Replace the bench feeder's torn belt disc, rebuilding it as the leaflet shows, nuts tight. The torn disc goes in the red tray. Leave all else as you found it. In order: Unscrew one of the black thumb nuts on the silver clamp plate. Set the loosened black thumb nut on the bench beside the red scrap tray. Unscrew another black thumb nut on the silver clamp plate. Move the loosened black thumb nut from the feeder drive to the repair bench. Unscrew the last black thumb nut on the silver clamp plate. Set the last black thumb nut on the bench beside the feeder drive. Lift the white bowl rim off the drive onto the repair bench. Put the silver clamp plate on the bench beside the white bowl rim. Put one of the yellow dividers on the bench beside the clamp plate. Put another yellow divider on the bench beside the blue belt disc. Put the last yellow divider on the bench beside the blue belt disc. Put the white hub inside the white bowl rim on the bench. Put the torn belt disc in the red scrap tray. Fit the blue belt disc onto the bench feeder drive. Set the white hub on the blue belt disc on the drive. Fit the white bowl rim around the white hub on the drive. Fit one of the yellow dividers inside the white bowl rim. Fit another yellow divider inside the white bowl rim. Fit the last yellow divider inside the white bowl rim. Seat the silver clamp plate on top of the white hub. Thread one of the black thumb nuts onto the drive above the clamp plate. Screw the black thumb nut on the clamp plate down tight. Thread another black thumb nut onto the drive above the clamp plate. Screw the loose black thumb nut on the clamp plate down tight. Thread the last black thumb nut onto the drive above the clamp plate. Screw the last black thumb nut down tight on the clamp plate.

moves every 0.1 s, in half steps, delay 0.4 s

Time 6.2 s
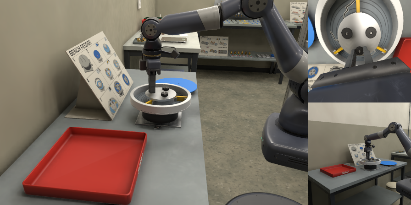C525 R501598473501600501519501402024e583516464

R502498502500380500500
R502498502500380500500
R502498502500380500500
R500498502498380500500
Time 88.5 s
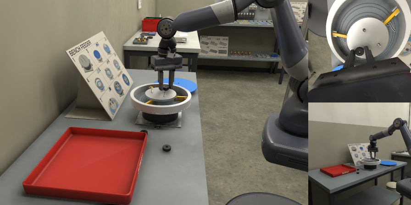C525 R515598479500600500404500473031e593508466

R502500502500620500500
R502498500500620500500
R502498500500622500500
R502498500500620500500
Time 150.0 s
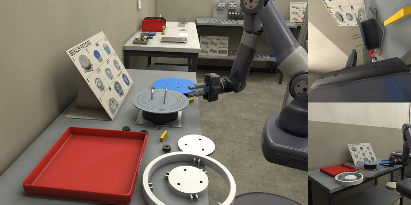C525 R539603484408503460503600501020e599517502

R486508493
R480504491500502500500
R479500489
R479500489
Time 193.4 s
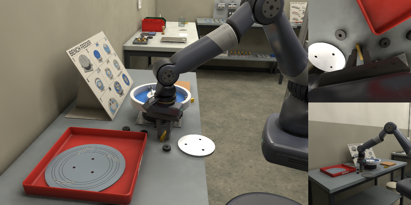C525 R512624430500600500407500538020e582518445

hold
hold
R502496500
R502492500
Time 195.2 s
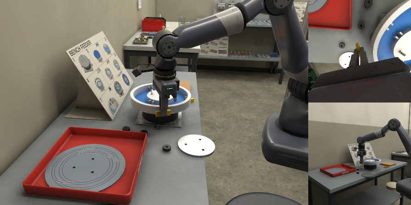C525 R510601434500600504484496599007e589511447

R478482549504604498500
R478490547504604498500
R478498543502602496500
R482506539502602496500
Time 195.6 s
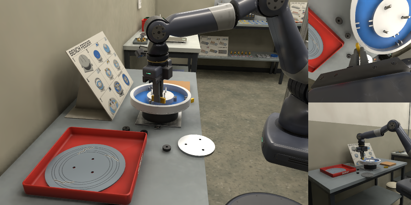C525 R506593442505600506557493582007e586513450

R484512533502602496500
R489516523500600496500
R493520514500588498500
R498524506500570498500
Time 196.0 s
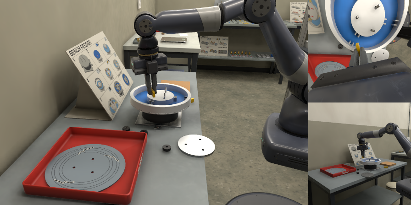C525 R502592451510599503596490527007e580518454

R502518502500544500500
R502508502498520500500
hold
hold
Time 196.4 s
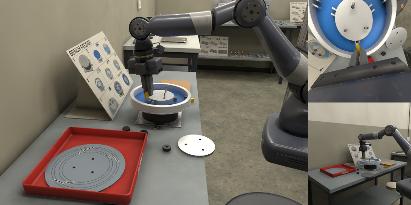C525 R499596456512599495587487452007e576522459

hold
hold
hold
R504498500
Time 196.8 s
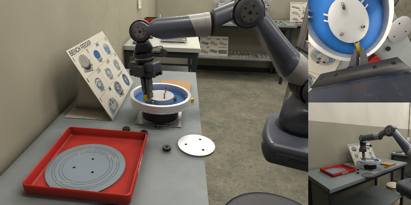C525 R498598456511599492579486440007e575522459

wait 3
R504498500
R504502500502500500500
R504504500
R502508500
R502506500
R500506498
R500506498
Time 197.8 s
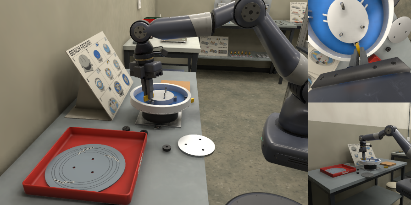C525 R499599456511599493579487440007e576522459

R502508500
R502508504
R500504506
R498502506502500502500
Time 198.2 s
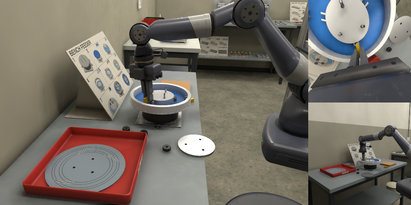C525 R498601456511599493579487440007e575523459

R498504504504500506500
R502508502507500512500
R506510500511498517500
R506514500509498512500
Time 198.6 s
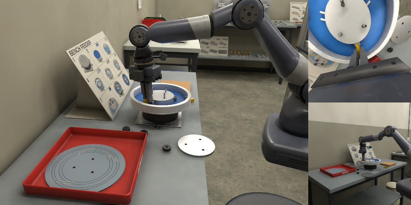C525 R498602456511599493579487440007e575523459

R504516498506498508500
R504510500
hold
hold
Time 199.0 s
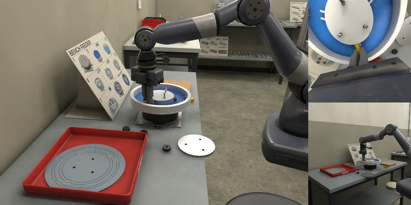C525 R498604457504600499580496440007e578520458

R504502500500500498514
R504502500500500498513
hold
R502498502
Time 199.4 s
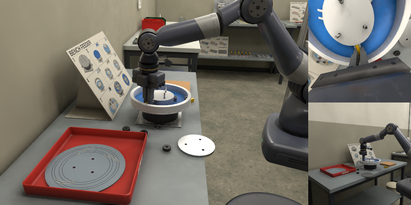C525 R498606456499600501581501441007e579519457

R502496502
R502492502
R504482502
R504472500
R506458504
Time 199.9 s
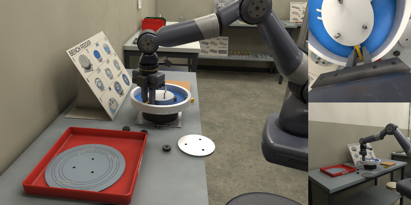C525 R498606456500600501581500441020e579519457

R513448513
R530446532500502502500
R553456553500506500500
R569468570500510500500
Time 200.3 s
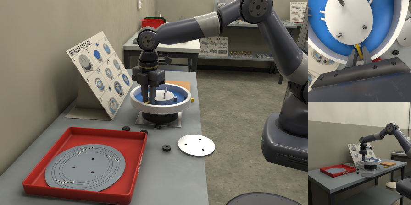C525 R498603456501600501581500441020e579518457

R576482580500512500500
R580494584500512500500
R582504584500514500500
R580514582500516500500
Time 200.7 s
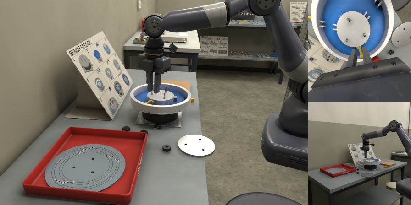C525 R503594461500600501580501440020e587512460

R578524580500518500500
R574536578500518498500
R571550572500516498500
R557566559500512500500
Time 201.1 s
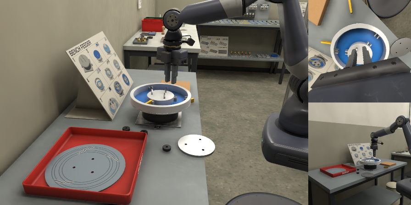C525 R521591480500600501573501432020e601503466

R540580542500508500500
R523578525
R511564511
R506538502502498500500
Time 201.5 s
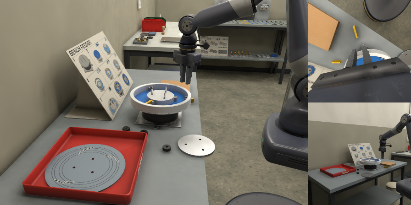C525 R537599497500600500564500423020e608500471

R502516500
hold
hold
hold
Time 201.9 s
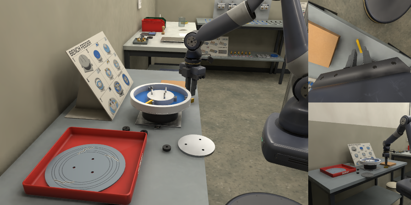C525 R543615503500600500561500421020e604503476

hold
hold
R500500500
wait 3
R502508500
R502516502
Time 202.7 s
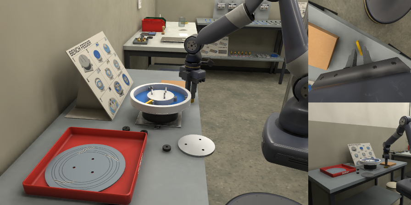C525 R543617503500600501562500421020e603504476

R500522502
R500522500
R502518500
R502512500
R502506500
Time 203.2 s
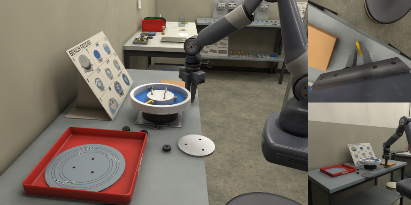C525 R543619503500600501562500421020e602504477

hold
hold
R502498500500500502480
hold
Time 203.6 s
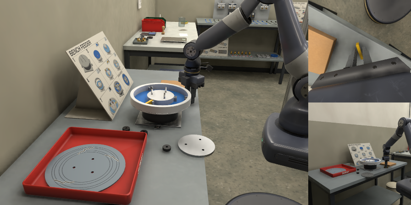C525 R543624503500600501562500421020e600506478

hold
hold
hold
R500494500
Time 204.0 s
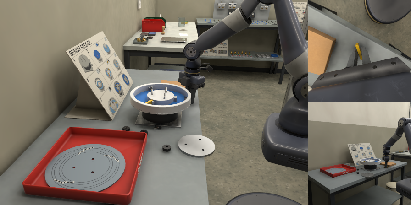C525 R543624503500600500562501421011e600506478

R500488500
R502478500
R502468500500498498500
R502458500498482498500
R502452498498460498500
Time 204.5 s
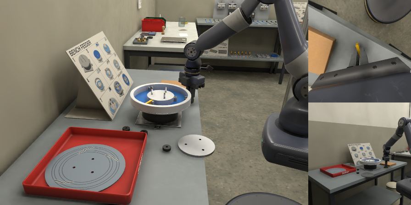C525 R543623503500600500562501421007e600506477

R500440490496436496500
R495432480496420496500
R490434467498410496500
R486444457500408494500
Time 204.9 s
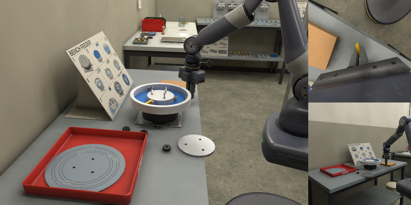C525 R543617503500600500566500425007e603504476

R481454449500406494500
R479464443500406494500
R477476439500406494500
R475482437500406496500
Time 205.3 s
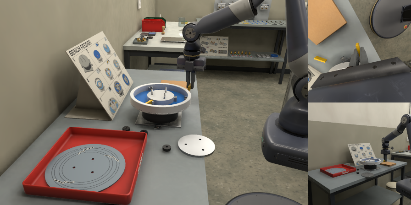C525 R542605500503600499593497463007e608501472

R475490439502406496500
R477496441502408496500
R479504449504412496500
R482508459504416498500
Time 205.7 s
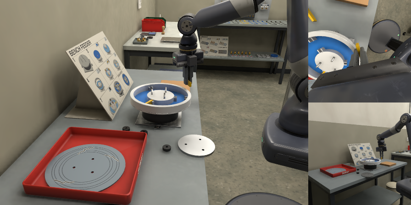C525 R537596488507600504595492532007e608500467

R489514475502434500500
R493518488502456500500
R498512496502478500500
hold
